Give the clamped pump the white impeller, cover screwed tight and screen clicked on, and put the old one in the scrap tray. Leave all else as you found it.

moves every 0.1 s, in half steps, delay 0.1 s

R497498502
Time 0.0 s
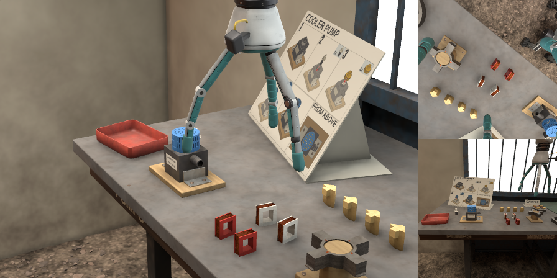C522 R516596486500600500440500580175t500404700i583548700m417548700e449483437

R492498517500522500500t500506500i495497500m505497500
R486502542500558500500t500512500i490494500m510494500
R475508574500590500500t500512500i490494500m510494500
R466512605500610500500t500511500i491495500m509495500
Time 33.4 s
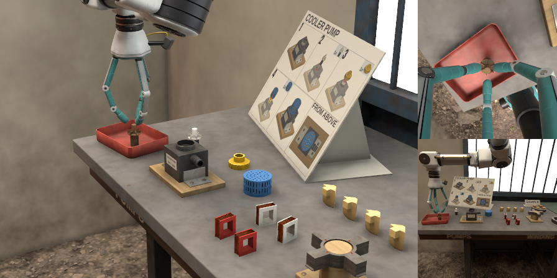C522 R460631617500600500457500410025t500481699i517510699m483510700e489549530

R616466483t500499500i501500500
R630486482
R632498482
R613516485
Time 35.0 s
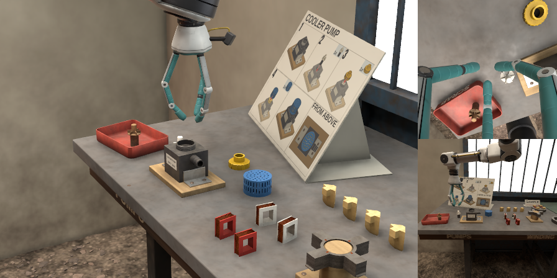C522 R490630610500600500457500410028t500479699i518510699m483510700e492544518

R464542445
R477552467
R489542486
hold
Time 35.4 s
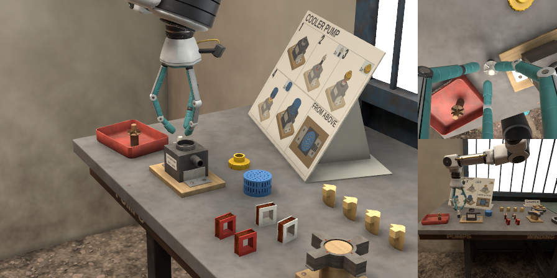C522 R485637602500600500457500410028t500479699i518510699m483510700e491547512

hold
hold
hold
R495498496
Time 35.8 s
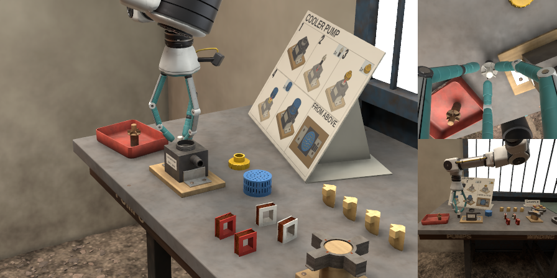C522 R485639601500600500457500410028t500479699i518510699m483510700e490548512

R493498493
hold
hold
hold
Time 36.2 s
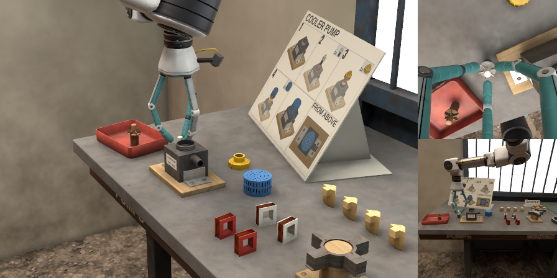C522 R485639600500600500457500410028t500479699i518510699m483510700e490548511

hold
Rt500502500i497499500m502498500
Rt500504500i496498500m504497500
Rt500504500i496498500m504497500
Rt500504500i496498500m504497500
Rt500504500i496498500m504498500
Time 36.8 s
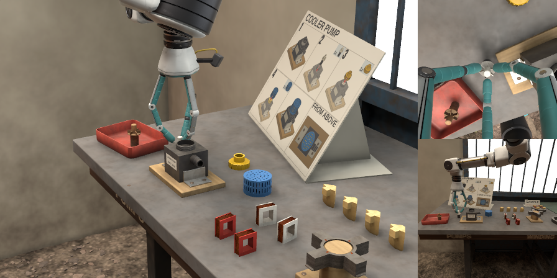C522 R485639600500600500457500410019t500483699i514508699m487508700e490548511

Rt500504500i496498500m504498500
Rt500504500i496497500m505498500
Rt500504500i496497500m504498500
Rt500504500i499500500m501500500
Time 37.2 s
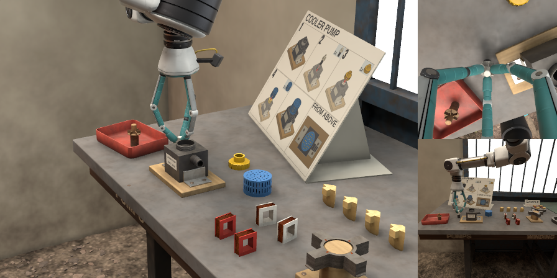C522 R485639600500600500457500410010t500488699i510506700m490506700e490548511

Rt500503499i495497498m505497498
Rt500506497i490494495m511494495
Rt500509496i485491493m515490493
R497494499t500510496i486492494m514492494
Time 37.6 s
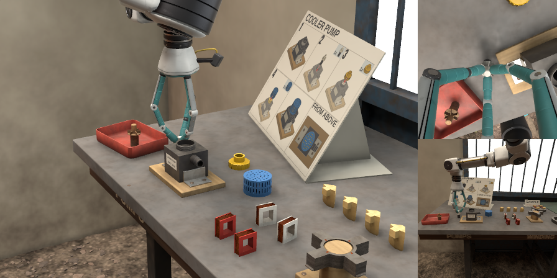C522 R485639600500600500457500410008t500489699i509505699m492505700e490548511

R497474499
R497448499
R498416501t500509497
R498392497
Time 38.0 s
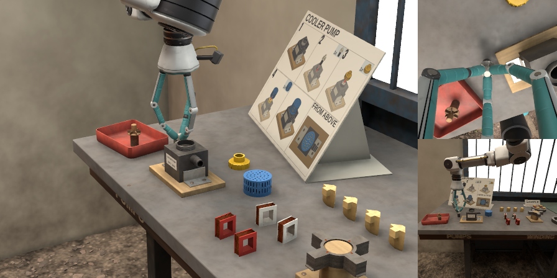C522 R485636600500600500457500410006t500490699i508505699m492505699e491546511

R501382478
R504386453
R508412420
R511444395
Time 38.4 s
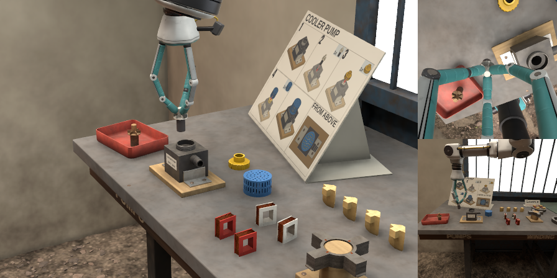C522 R485620598501600501457501410006t500490699i508505699m492505699e493539507

R512480382
R512508385
R509532415
R504544449498500501500
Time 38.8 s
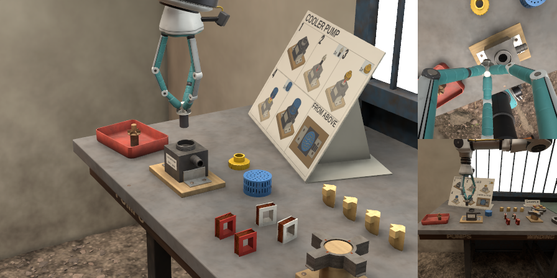C522 R488615579500600501457501410006t500490699i508505699m492505699e490534486

R499538479
hold
R497508499
hold
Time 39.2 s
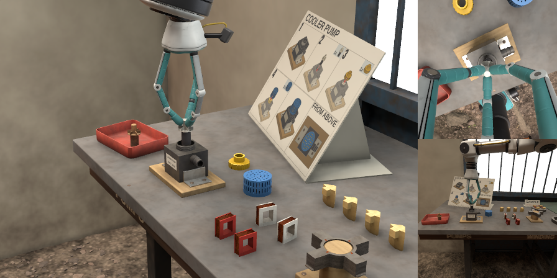C522 R489620575500600500457500410006t500490699i508505699m492505699e489535484

hold
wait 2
R496502500e500496496
R496506500e500496496
R497510499
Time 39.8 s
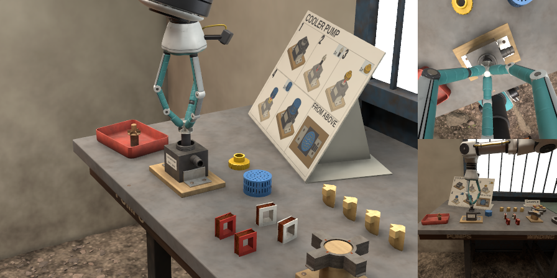C522 R488621575500600500457500410006t500490699i508505699m492505699e489536484

R497512499
R497514499
R496514500
R497514502
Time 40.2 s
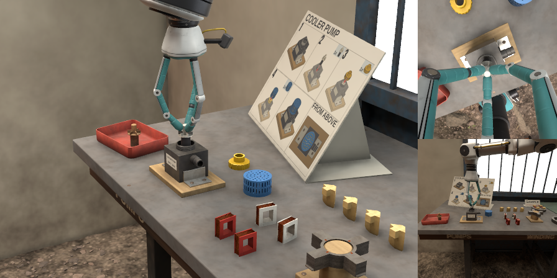C522 R488623574500600500457500410006t500490699i508505699m492505699e489536485

R497514502
R498514501
R497514499
R497514499
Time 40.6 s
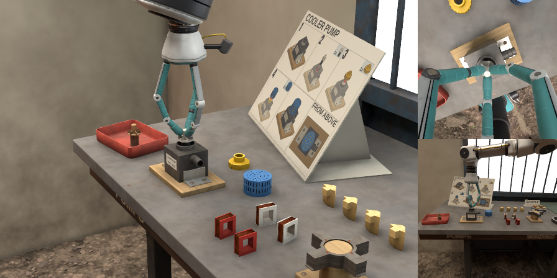C522 R488625575500600500457500410006t500490699i508505699m492505699e489537485

R497514502
R497514502
R497512502
R497508499
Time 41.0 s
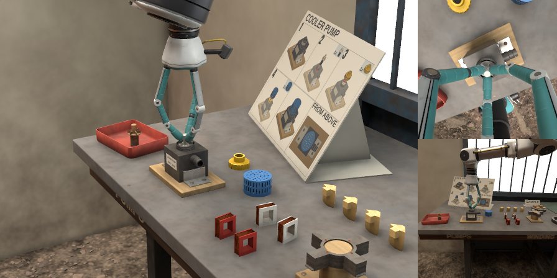C522 R488628575500600500457500410006t500490699i508505699m492505699e489538485

R497504499
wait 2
Rt500505498i492496497m508495497
Rt500501500i499500500m501500500
Rt500499500i501500500m499500500
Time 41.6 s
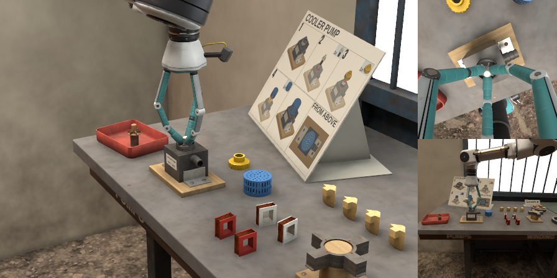C522 R488629575500600500457500410007t500489699i508505699m492505699e489538485

Rt500499500i501501500m499501500
Rt500498500i502501500m498501500
R498494501t500497500i502501500m498501500
R503472505t500492500i507504500m492505500
R516448511t500487500i512507500m488507500
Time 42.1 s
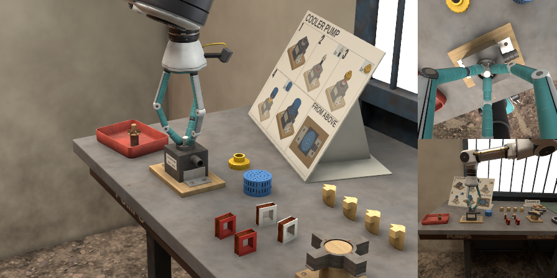C522 R488629574500600500457500410014t500486699i511506699m489506700e489538485

R549446531t500483501i515509500m485509500
R584460549t500484501i515509500m486508500
R611480566
R622500573t500496500
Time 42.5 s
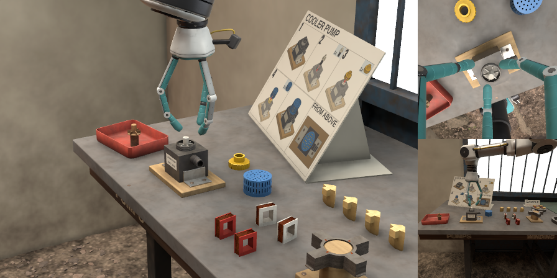C522 R495623578500600500457500410050t500468700i527516699m473515700e490536488

R611536566m498501500e515512582
R591572552
R558594533
R529596517
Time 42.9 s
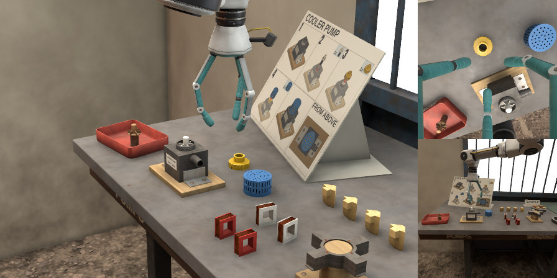C522 R514629589499600499457499410060t500464700i532518699m469518700e493539503

R510570505
R500538500
R497514499
hold
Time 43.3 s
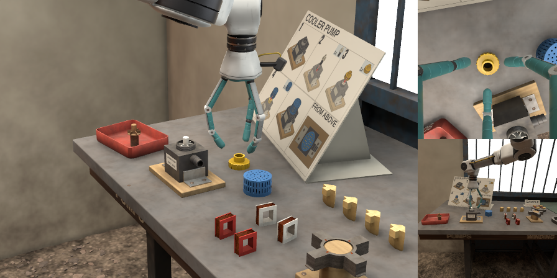C522 R516639591499600500457499410060t500464700i532518699m469518700e492543506

hold
hold
R497516499
R497534499
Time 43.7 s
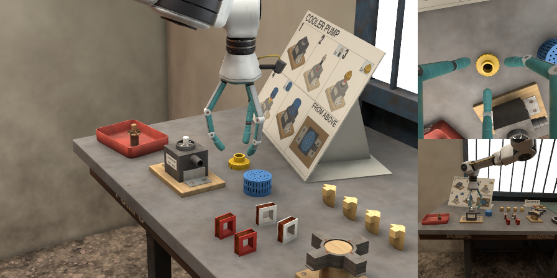C522 R516640591500600500457500410060t500464700i532518699m469518700e492543506

R497550499
R497550499
R497538499
hold
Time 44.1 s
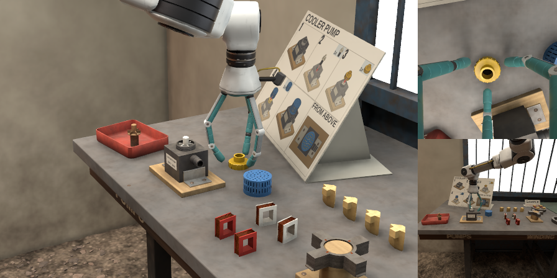C522 R516648590500600500457499410060t500464700i532518699m469518700e490547507

hold
hold
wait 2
Rt500506500i495497500m505497500
Rt500512500i491494500m510494500
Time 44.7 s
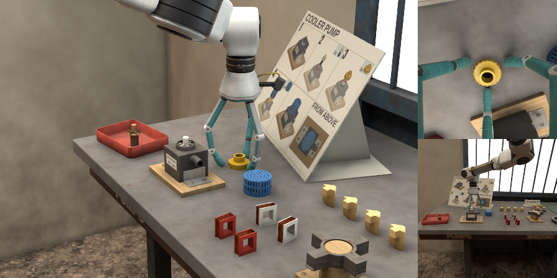C522 R516649590500600500457500410060t500464700i532518699m469518700e490547507

Rt500513500i490494500m511494500
Rt500502500i498499500m502499500
Rt500507497i491495497m509495497
Rt500515495i480489493m520488493
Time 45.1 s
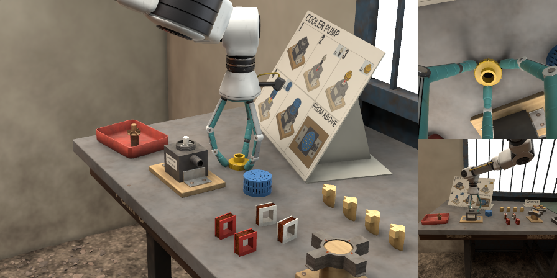C522 R516649591500600500457500410044t500473700i525515700m475514700e490547507

Rt500522492i472484489m528483489
Rt500521493i473484490
R497482499t500520494
R497454499i474483490m528484489
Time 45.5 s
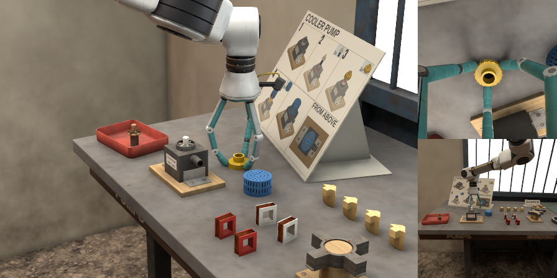C522 R516649590500600500457500410039t500476698i523514699m477514699e490547507

R498416501500498500500
R498382501500494500500
R484364493500490500500e515438467
R461362482500486500500
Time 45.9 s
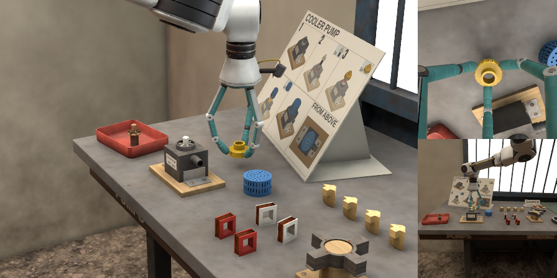C522 R516637590500600500458500409039t500476698i524514699m477514699e492541504

R431386465500484500500
R402422447500484500500
R380462435498484501500
R369492428498484501500
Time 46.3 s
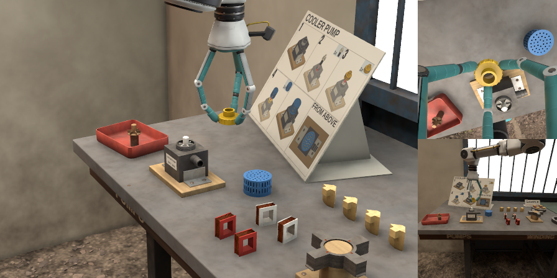C522 R509621586501600501465501406039t500476698i524514699m477514699e493535496

R384520437498486501500
R416546455498488501500
R450554476
R476542491
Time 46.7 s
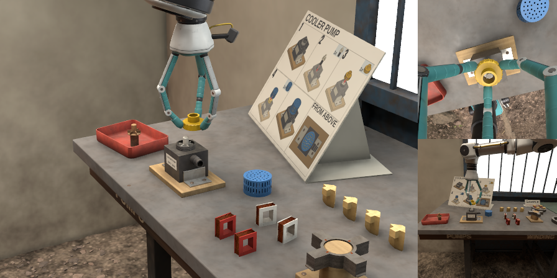C522 R491622576501600500472501404039t500476698i524514699m477514699e490536486

hold
Rt500519495i472484490
hold
hold
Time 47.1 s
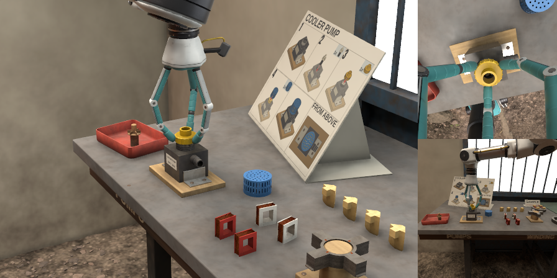C522 R489628575500600500474500403039t500475698i524514699m477514699e489538485

hold
R497502502
R498506504
R498510504
R498512504
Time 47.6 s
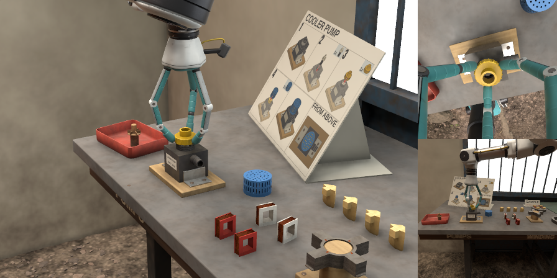C522 R489628575500600500474500403039t500475698i524514699m477514699e489538485

R497512502
R497510499500506500500
R497506499500542500500e499498494
R497502499500584500500
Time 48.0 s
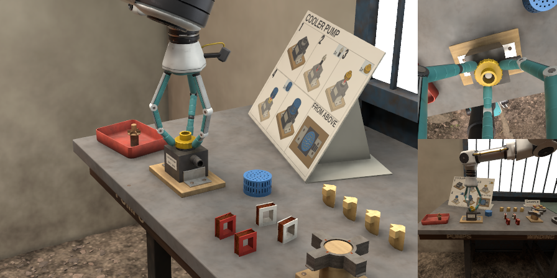C522 R489631575500600500472500404039t500475698i524514699m477514699e489539486

R497500499500618500500
R497500499500634500500
R497500499500640500500
R497500499500642500500
